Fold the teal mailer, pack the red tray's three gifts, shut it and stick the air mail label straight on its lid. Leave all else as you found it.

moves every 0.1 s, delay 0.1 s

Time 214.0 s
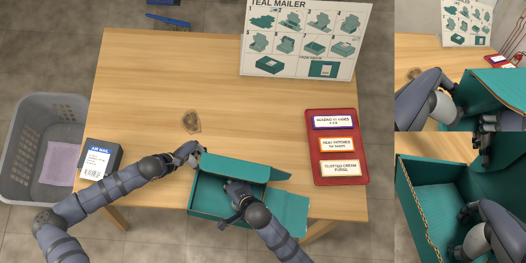C566 R533842342500600501462500592055t515512624i524581625m506581625r490540566l478539559e595824268 L514816368574564480478496403001t515471623i523456624m506455623r490460560l479460553e403786311

L499502503t505459480i492519489m497520487
Lr500499498l500499499
L499502503l500499499
L500502503t505458479i492518489r500499499
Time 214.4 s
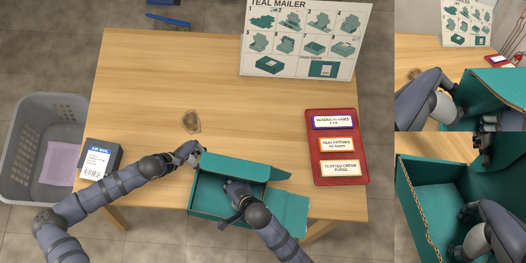C566 R533842342500600501462500592055t515512624i524581625m506582625r490540566l478539559e595824268 L514816368574564481478496403001t515472623i523456623m506456624r490458557l478459551e404786312

hold
Rt504509500 L499502503
Lt504462483i493516491m497517488r499499499
L499502504t504458479i492518489m497519485
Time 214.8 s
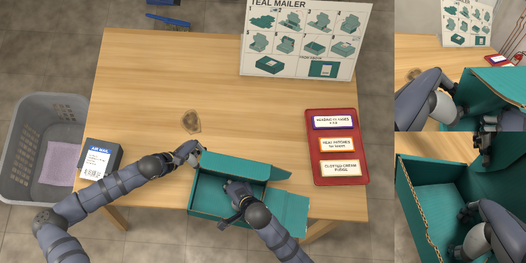C566 R533842342500600500462500592055t515512624i524581625m506582625r490540566l478539559e595824268 L514816368574564481478496403001t515472623i523456624m506456624r490458556l478458551e404786312

Rm500500501
L500502504m497519486
hold
hold
